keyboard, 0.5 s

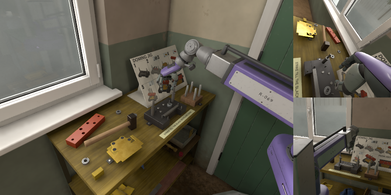R 115 434 763, 4 100 3, -100 4 7, 36, tips 15 22 122, 23 73 123, 6 73 123, -8 31 78, -18 32 70. Base. Camera 1367, 1 55 84, 100 -3 0

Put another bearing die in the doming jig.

> a83 f19 s78 i2 e12 x1
